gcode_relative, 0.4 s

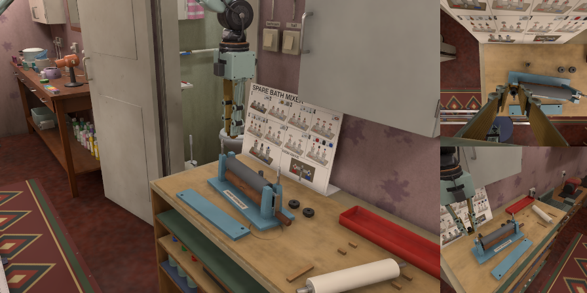R 846 -271 208, -1 0 -100, -16 -99 0, 28. Base. Camera 151 -1112 591, 56 73 -38, 79 -61 0

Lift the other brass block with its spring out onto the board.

G91 G1 X50.7 Y6.2 Z-74.8 A0.0 B0.0 C0.0 S0.0
